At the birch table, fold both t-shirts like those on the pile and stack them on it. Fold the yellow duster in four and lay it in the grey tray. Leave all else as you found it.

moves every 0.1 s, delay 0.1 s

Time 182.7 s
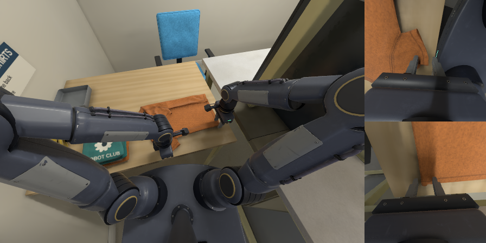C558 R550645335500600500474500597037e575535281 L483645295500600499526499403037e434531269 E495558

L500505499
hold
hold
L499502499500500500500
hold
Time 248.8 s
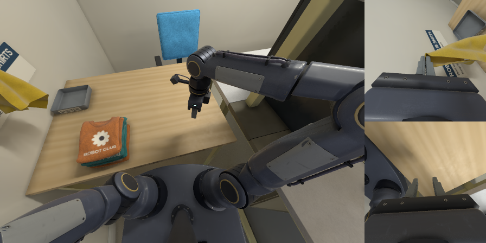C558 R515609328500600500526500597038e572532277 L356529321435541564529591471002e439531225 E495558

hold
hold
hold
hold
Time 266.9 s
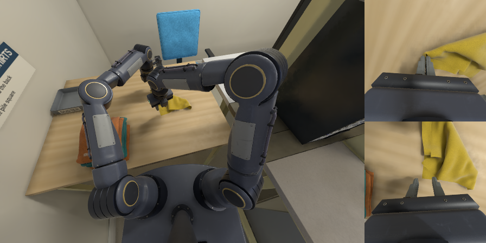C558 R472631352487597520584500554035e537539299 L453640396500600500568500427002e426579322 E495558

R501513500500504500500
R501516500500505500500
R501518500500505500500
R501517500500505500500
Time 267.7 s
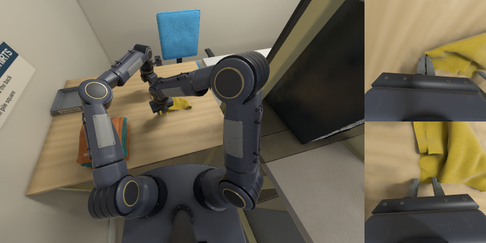C558 R472645353489597521589500545035e530543302 L453640396500600500568500427002e426579322 E495558

R501504499
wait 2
R502501500500500500494
R503501500500500500489
R504501501
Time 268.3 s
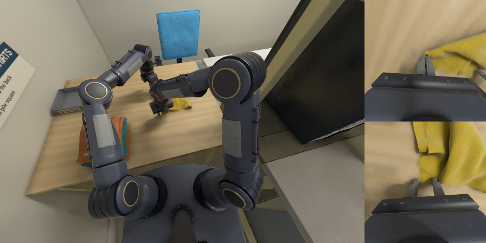C558 R472646353489597521589500545035e530543302 L453640396500600500568500427002e426579323 E495558

R504501501500500500484
R504501501
R503501500500500501494
R504501500
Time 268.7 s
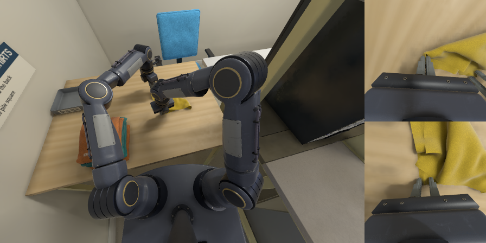C558 R473646354489597521589500545019e531543302 L453640396500600500568500427002e426579323 E495558

R504501500500500500493
R505501501500500500494
R506501502500500500495
hold
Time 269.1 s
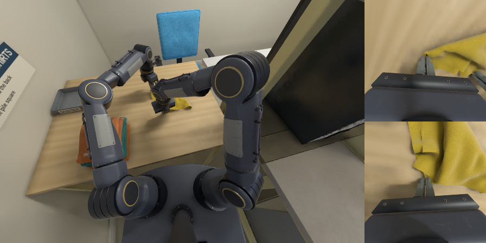C558 R474646354489597522589500545004e532543303 L453640396500600500568500427002e426579323 E495558

hold
hold
hold
hold
R504494500500498499500 L500494499500496500500
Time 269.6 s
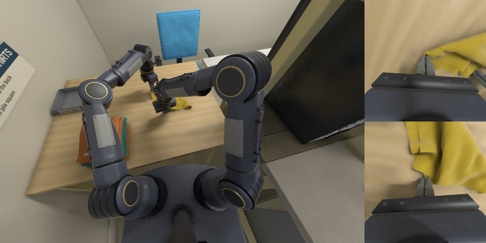C558 R475646355488597522589500545002e532543303 L453640396500600500568500427002e426579323 E495558

R506487501500496499500 L500488499500491500500
R508478502500494500500 L500481499500486500500
R510474502500492501500 L500477498500482500500e505496500
R511472503500492500500 L499475498500481500500
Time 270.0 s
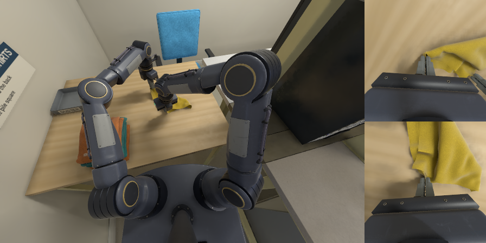C558 R478638356487597521585500552002e538540301 L453633396500600500580500440002e427576322 E495558

R511472504500492500500 L499476498500480500500
R510474504500492500500 L499478498500481500500
R511475505500491500500 L499479498500481500500
R511476505501491499500 L498479498501481499500
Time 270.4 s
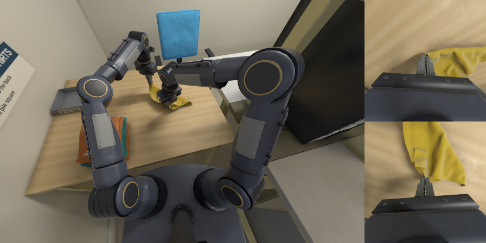C558 R482629357485597519580500561002e544539300 L452625396500600500592500461002e429574321 E495558

R511477505502490499500 L498480498502481497500
R510479505502490499500 L498481497502481496500
R511479507503490498500 L497482497503481496500
R511479508503490498500 L497482496503482496500
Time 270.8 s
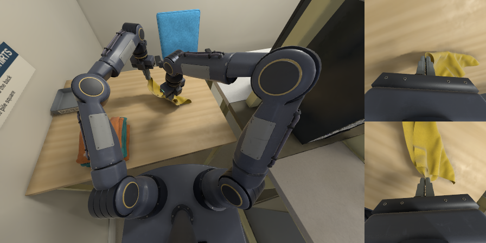C558 R486619360484597519570497571002e550538298 L451617395504600503599497488002e429570319 E495558

R511480508503490498500 L497483496503482495500
R511481510503490498500 L498483496503481495500
R511481510503490498500 L498483496503481495500
R511481510503490498500 L498483495503482495500
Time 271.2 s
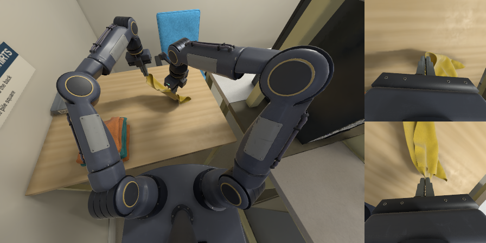C558 R491610365484596521558492581002e554537297 L450609394509599510598489517002e424564313 E495558

R510481511503490498500 L497483495504482495500e489491489
R510482511503490498500 L498483496504481496500e491491489
R510482512503490498500 L499483496503481496500
R509482511504490498500 L500483496503482495500
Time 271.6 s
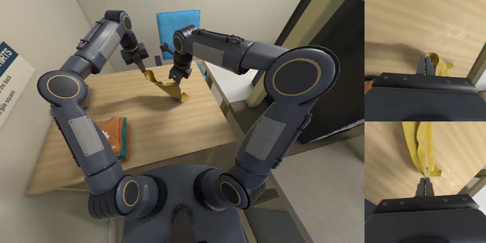C558 R495604369483596523547487588002e556537297 L449604393511598517591483539002e421561309 E495558

R508482511505490498500 L499483497503483494500
R508481512506490498500 L500481497504483492500
R508481514507490497500 L500481497504483491500
R508480515507490497500 L500480496504483491500
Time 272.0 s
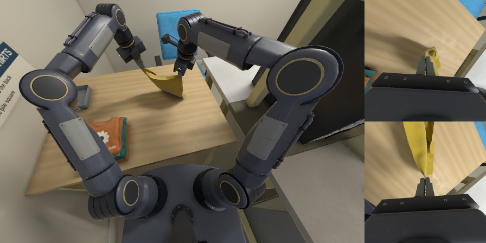C558 R498596374483595527533480592002e558538297 L449596392515596525576472558002e419556304 E495558

R507480515507490497500 L500480496504483491500
R507480516508491498500 L501480496505483491500
R506482516508491498500 L501481496505484491500
R505482516508491497500 L500481497504484491500
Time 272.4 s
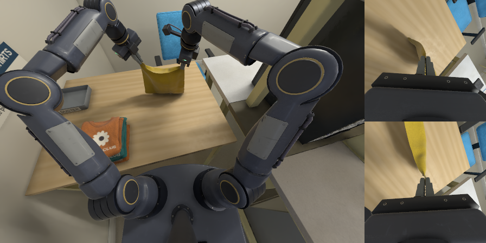C558 R501588381482592534520469593002e558538298 L449589391520591535556460573002e416551297 E495558

R504483517507490497500 L501482497504484491500
R503483517507490497500 L501483498504484491500
R503484518508490497500 L501483498504483490500
R501485517509491497500 L500485499504484489500e494495487
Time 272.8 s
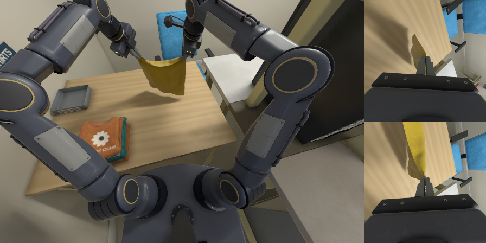C558 R503581390480589542503458591002e558540301 L449581390523586547528449581002e415546289 E495558

R500487517509492497500 L500487499504486488500
R499487518509492497500 L500487499505487487500
R499488519509492496500 L501487500505487487500
R499489520510492496500 L501488500504487487500
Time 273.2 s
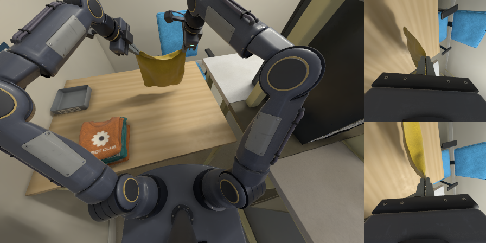C558 R502576396479585549492449586002e557541302 L449576390527579555505441581002e413545284 E495558

R498490519510492496500 L500490501504488487500
R498491515508494497500 L500492501503490489500
R498494511506496498500 L500494500502493492500
R499497505 L501497500501496496500
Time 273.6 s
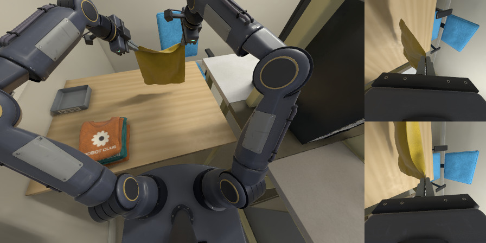C558 R501573404478580556481440578002e555542305 L449573391530571563483439577002e412543279 E495558

R501498501501499500500
hold
R501499499 L500499498
hold
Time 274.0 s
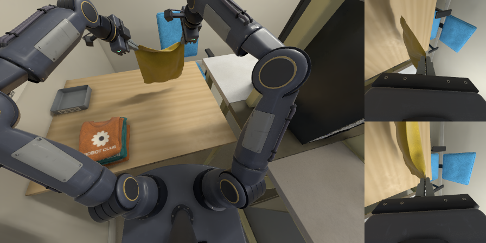C558 R501572405478579557480439576002e555543306 L449572391530570565479439576002e412542278 E495558

hold
hold
hold
hold
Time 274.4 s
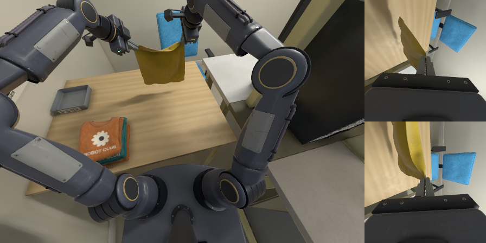C558 R501572405478579557480439576002e555543306 L449572391530570565480439576002e412542278 E495558

hold
hold
hold
hold
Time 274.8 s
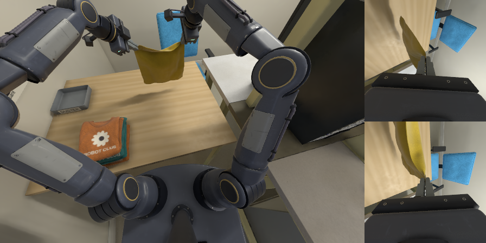C558 R501572405478579557480439576002e555543306 L449572391530570565480439576002e412542278 E495558

hold
hold
hold
hold
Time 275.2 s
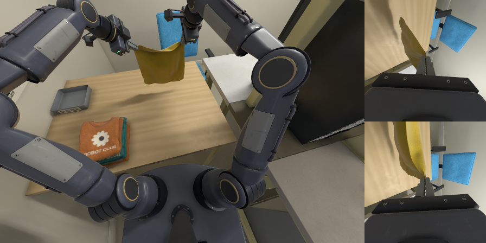C558 R501572405478579557480439576002e555543306 L449572391530570565480439576002e412542278 E495558

hold
hold
hold
hold
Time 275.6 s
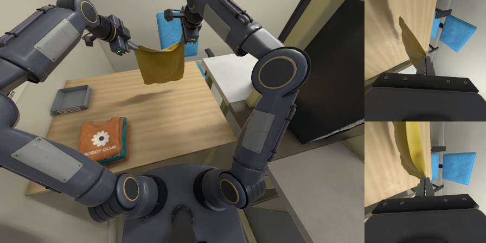C558 R501572405478579557480439576002e555543306 L449572391530570565480439576002e412542278 E495558

hold
hold
hold
hold
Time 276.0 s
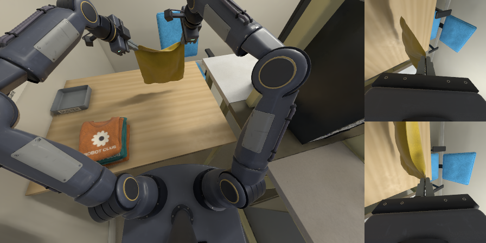C558 R501572405478579557480439576002e555543306 L449572391530570565480439576002e412542278 E495558

hold
hold
hold
R501507500 L500507500
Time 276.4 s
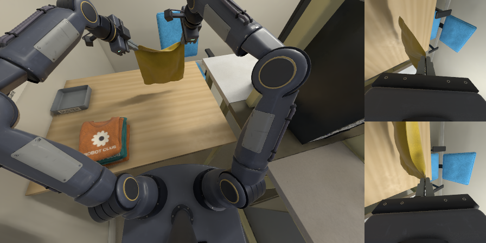C558 R501572405478579557480439576002e555543306 L449572391530570565480439576002e412542278 E495558

R501515501 L499515501
R502525501 L497525501
R503529500 L497530498
R505530492499500500500 L500530491499500502500
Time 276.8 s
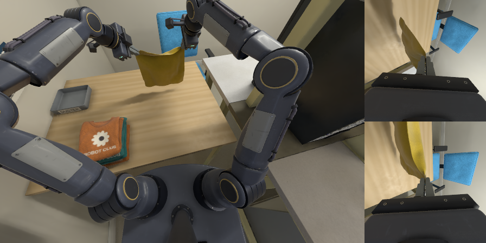C558 R502580406478579557480439576002e556543306 L448580391530570564480439576002e411543278 E495558

R506527484498500500500 L503526483498500504500
R507523476496499499500 L506522476497501505500
R508521473495499498500 L507522472496501505500
R509520471495500497500 L507520470495501505500
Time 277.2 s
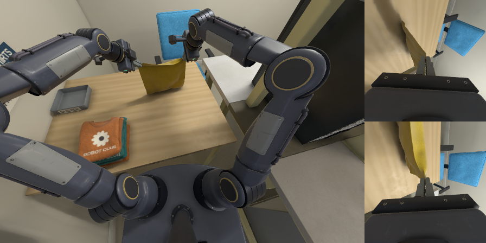C558 R504591399478581554479442579002e560541303 L449591384526574562483440578002e411541274 E495558

R509520471495500497500 L507519470494502506500
R508520471494499497500 L507519471493502506500e502497491
R508521471493499497500 L507521471493502506500e501498493
R507522472493500497500 L507523472493502506500
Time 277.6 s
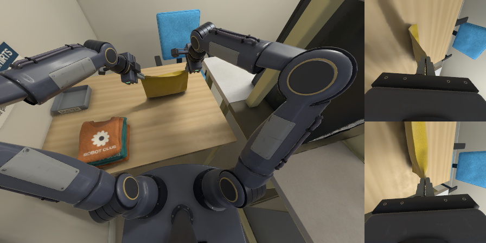C558 R507600388481586548476449583002e564538297 L452599373522581555490446583002e413538268 E495558

R508523472493500497500 L507524472492503506500
R507524474492499496500 L507524474492503505500
R507525474492499496500 L507524474492502505500
R507525474492499497500 L507525474492502506500
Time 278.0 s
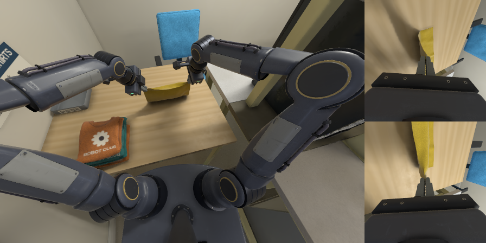C558 R511611375486592537473460588002e566537294 L455611361516588544498456590002e414537266 E495558

R507524474493500497500 L507524474491503506500
R507525474492500497500 L507525474491504505500
R506525474492499497500 L507525474490504505500
R507524474491499497500 L507525473490504505500
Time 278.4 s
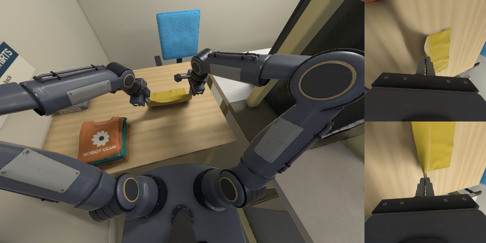C558 R513620366489595528472470591002e566537293 L458620352511593534504466594002e415537268 E495558

R507524474491499496500 L506524473490504506500
R507523472491499496500 L507523473490505506500
R507523471491499496500 L507522472489506506500
R508522470491499496500 L508522470489506505500
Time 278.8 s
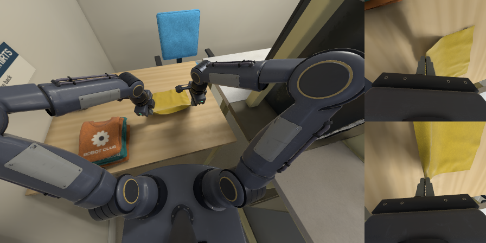C558 R516630355494598516469482593002e567537294 L461630341505598519513480597002e416538272 E495558

R508520472491499496500 L507520471489506505500e500506517
R506516476492499497500 L506516476491505504500
R504511483494500498500 L504511483493504503500
R502505491 L502505491
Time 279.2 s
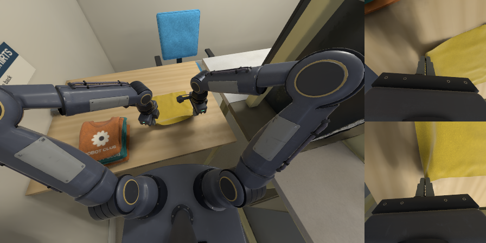C558 R519638345498600505467495594002e566538295 L463638330500600506521495598002e416540278 E495558

L501501496
R501499499
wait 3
L501499500
hold
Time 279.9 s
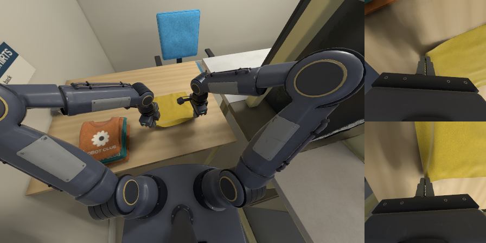C558 R519639344499600503468496595002e566538295 L464639329499600504522497597002e416540279 E495558

hold
R500499499
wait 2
R502501492498500499500 L502501492498500500500
R504502484496500499500 L504503484496500500500
R506503478 L506503478
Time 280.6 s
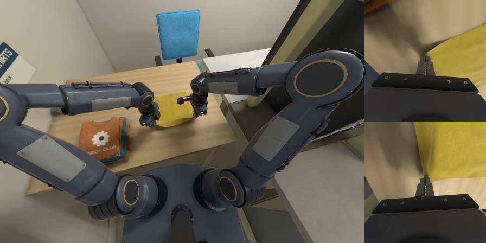C558 R519639343499600503468497595002e566538295 L464639328499600503522497597002e416540280 E495558

R506502477 L506502476
R506501476 L506500476
R505499478 L505500478
R504498482 L505498483
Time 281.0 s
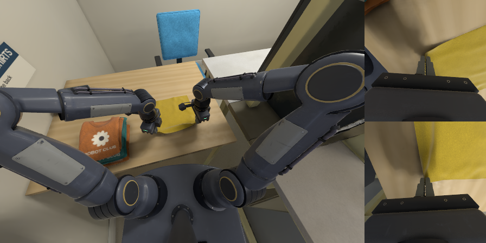C558 R522640334500600500468500595002e568536290 L466640319499600500522500598002e417539276 E495558

R503497486 L504497487
R502495492 L502494492
R501493497 L500493497499500500500
R500491501 L500491500499499499500
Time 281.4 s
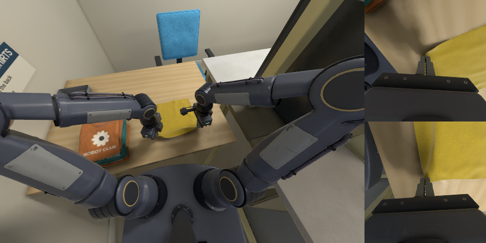C558 R523639328500600500468500595002e570535286 L468639314499600500522500597002e418537273 E495558

R499490502 L499491502499498499500
R499490502 L499490502498496500500
R499489503 L499489504497495500500
R499488506499500500500 L499488506497494500500
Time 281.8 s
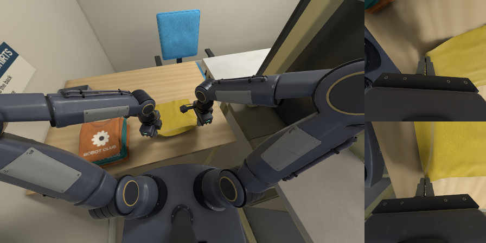C558 R523635330500600500468500595002e571534284 L468635315500600498518502598002e418537271 E495558

R498488507 L498489507497493499500
R497489509498500499500 L497489509497493499500
R496489511497501499500 L496489511497492500500
R496490513496501499500 L496489513497492500500
